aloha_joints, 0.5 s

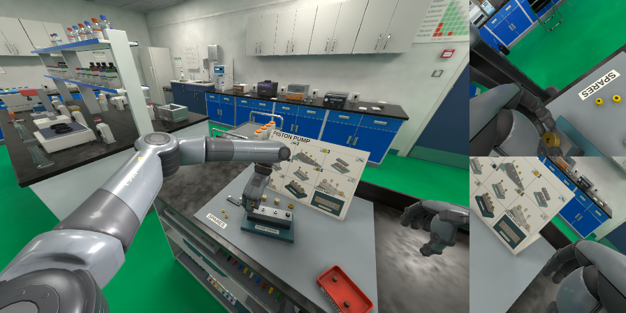R joints 51 103 -43 116 -95 59 -143, 516 -281 224, 0 0 -100, 100 0 0, 57, tips 17 10 124, 27 83 125, 6 84 125, -16 84 121. L joints 87 47 -84 83 119 -102 -136, 549 146 111, 11 -3 -99, 98 -15 11, 24, tips 17 -26 124, 25 -67 124, 6 -67 124, -13 -40 66. Torso joints 606. Base. Camera 133 36 584, 78 34 -52, 40 -92 0
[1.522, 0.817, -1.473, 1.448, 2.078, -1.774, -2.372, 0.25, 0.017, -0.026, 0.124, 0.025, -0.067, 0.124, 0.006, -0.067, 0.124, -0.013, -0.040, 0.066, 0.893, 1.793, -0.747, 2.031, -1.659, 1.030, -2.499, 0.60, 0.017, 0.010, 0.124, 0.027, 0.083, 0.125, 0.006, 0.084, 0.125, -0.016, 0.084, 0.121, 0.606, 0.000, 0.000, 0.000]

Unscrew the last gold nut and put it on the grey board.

[1.542, 0.788, -1.513, 1.542, 1.893, -1.851, -2.763, 0.18, 0.017, -0.026, 0.124, 0.025, -0.059, 0.124, 0.006, -0.059, 0.124, -0.013, -0.040, 0.066, 0.894, 1.792, -0.747, 2.029, -1.658, 1.030, -2.501, 0.60, 0.017, 0.010, 0.124, 0.027, 0.084, 0.125, 0.006, 0.083, 0.125, -0.016, 0.084, 0.121, 0.606, 0.000, 0.000, 0.000]
